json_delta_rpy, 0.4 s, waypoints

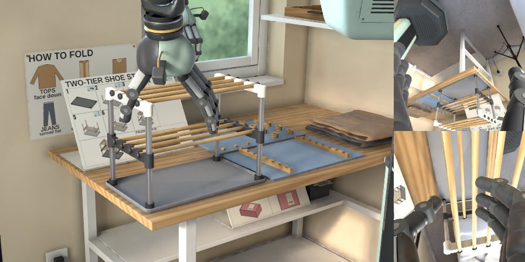R 454 -422 371, -10 14 -98, -57 80 17, 44, tips 0 -32 145, 23 29 147, 0 29 147, -23 29 147. L 460 362 404, -4 -26 -96, 99 -14 0, 126, tips 0 76 145, 23 -74 147, 0 -74 147, -23 -74 147. Base. Camera 418 1316 666, 0 -96 -29, -100 0 1

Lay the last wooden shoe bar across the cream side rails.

{"right": {"position": {"x": -14.4, "y": -9.9, "z": 16.4}, "rotation": {"roll": -0.1, "pitch": 0.4, "yaw": 0.0}, "grip": 0.57, "thumb": {"thumb_x": 0.0, "thumb_y": -14.5, "thumb_z": 0.0}, "index": {"index_x": 0.0, "index_y": 14.7, "index_z": 0.0}, "middle": {"middle_x": 0.0, "middle_y": 14.2, "middle_z": 0.0}, "ring": {"ring_x": 0.0, "ring_y": 14.3, "ring_z": 0.0}}, "left": {"position": {"x": 0.4, "y": -0.7, "z": 0.1}, "rotation": {"roll": 0.1, "pitch": 0.0, "yaw": 0.0}}}
